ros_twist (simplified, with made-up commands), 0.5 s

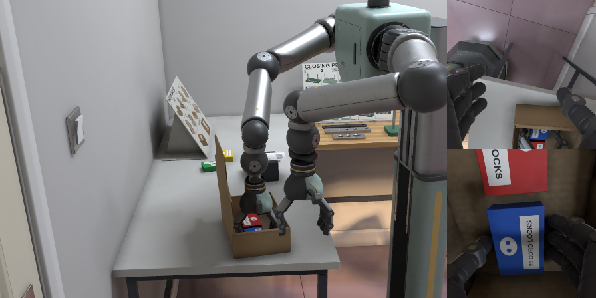R 450 163 822, 0 0 -100, -100 -4 0, 67, tips 0 -45 145, 23 40 147, 0 40 146, -23 40 147. L 366 375 954, 0 0 -100, 100 5 0, 86, tips 0 52 145, 23 -50 147, 0 -51 147, -23 -51 147. Base. Camera 648 1520 1598, -8 -94 -34, -99 10 -6

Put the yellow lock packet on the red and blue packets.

right_twist: {linear: {x: -0.001, y: 0.000, z: 0.002}, angular: {x: 0.00, y: 0.00, z: 0.00}}
right_gripper: {position: 0.084}
right_thumb: {thumb_x: 0.000, thumb_y: -0.002, thumb_z: 0.000}
right_index: {index_x: 0.000, index_y: 0.009, index_z: 0.000}
right_middle: {middle_x: 0.000, middle_y: 0.009, middle_z: 0.000}
right_ring: {ring_x: 0.000, ring_y: 0.009, ring_z: 0.000}
left_twist: {linear: {x: 0.000, y: 0.000, z: 0.000}, angular: {x: 0.00, y: 0.00, z: 0.00}}
left_gripper: {position: 0.086}
left_thumb: {thumb_x: 0.000, thumb_y: 0.000, thumb_z: 0.000}
left_index: {index_x: 0.000, index_y: 0.000, index_z: 0.000}
left_middle: {middle_x: 0.000, middle_y: 0.000, middle_z: 0.000}
left_ring: {ring_x: 0.000, ring_y: 0.000, ring_z: 0.000}
cmd_vel: {linear: {x: 0.000, y: 0.000}, angular: {z: 0.000}}
